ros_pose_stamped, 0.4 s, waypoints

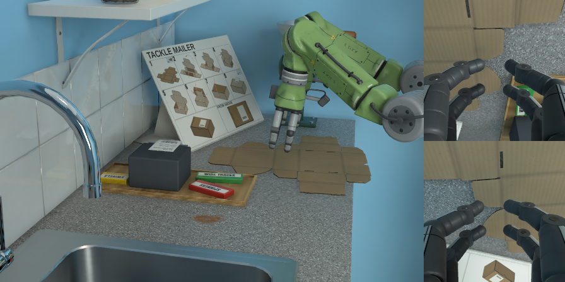R 561 -154 86, 16 3 -99, -21 98 0, 23, tips 18 -20 146, 18 19 147, -18 19 147, -18 -19 147. L 521 61 86, 14 4 -99, -21 98 1, 23, tips 18 20 147, 18 -20 147, -18 -20 147, -18 20 146. Base. Camera 121 1423 532, 37 -88 -30, -92 -40 1
right_pose: {position: {x: 0.5607, y: -0.1538, z: 0.0860}, orientation: {x: -0.106, y: 0.991, z: 0.007, w: 0.080}}
right_gripper: {position: 0.0232}
right_thumb: {thumb_x: 0.0184, thumb_y: -0.0197, thumb_z: 0.1464}
right_index: {index_x: 0.0184, index_y: 0.0195, index_z: 0.1467}
right_middle: {middle_x: -0.0184, middle_y: 0.0195, middle_z: 0.1467}
right_ring: {ring_x: -0.0184, ring_y: -0.0195, ring_z: 0.1467}
left_pose: {position: {x: 0.5210, y: 0.0609, z: 0.0859}, orientation: {x: -0.106, y: 0.992, z: 0.010, w: 0.074}}
left_gripper: {position: 0.0235}
left_thumb: {thumb_x: 0.0184, thumb_y: 0.0198, thumb_z: 0.1468}
left_index: {index_x: 0.0184, index_y: -0.0197, index_z: 0.1465}
left_middle: {middle_x: -0.0184, middle_y: -0.0199, middle_z: 0.1466}
left_ring: {ring_x: -0.0184, ring_y: 0.0200, ring_z: 0.1463}
base: {forward: 0.0000, left: 0.0000, turn_left: 0.000}

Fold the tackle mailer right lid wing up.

right_pose: {position: {x: 0.6101, y: -0.1162, z: 0.0345}, orientation: {x: -0.124, y: 0.992, z: 0.005, w: 0.032}}
right_gripper: {position: 0.0237}
right_thumb: {thumb_x: 0.0184, thumb_y: -0.0195, thumb_z: 0.1470}
right_index: {index_x: 0.0184, index_y: 0.0198, index_z: 0.1468}
right_middle: {middle_x: -0.0184, middle_y: 0.0198, middle_z: 0.1468}
right_ring: {ring_x: -0.0184, ring_y: -0.0198, ring_z: 0.1468}
left_pose: {position: {x: 0.5733, y: 0.0266, z: 0.0334}, orientation: {x: -0.125, y: 0.992, z: 0.005, w: 0.032}}
left_gripper: {position: 0.0239}
left_thumb: {thumb_x: 0.0184, thumb_y: 0.0199, thumb_z: 0.1470}
left_index: {index_x: 0.0184, index_y: -0.0203, index_z: 0.1464}
left_middle: {middle_x: -0.0184, middle_y: -0.0203, middle_z: 0.1464}
left_ring: {ring_x: -0.0184, ring_y: 0.0203, ring_z: 0.1464}
base: {forward: -0.0001, left: -0.0001, turn_left: 0.000}
